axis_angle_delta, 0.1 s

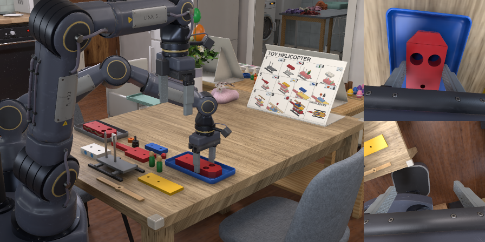R 385 -204 357, 0 0 -100, 0 -100 0, 110. L 654 79 22, 0 1 -100, -96 -27 0, 63. Base. Camera -161 -1186 693, 47 82 -32, 87 -50 0

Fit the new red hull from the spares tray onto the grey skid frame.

right position: 0.0 0.0 0.0; rotation: -0.80 -0.60 -0.04 0.1
left position: 0.0 0.0 0.8; gripper: 5.3
base: 0.0 0.0 0.0
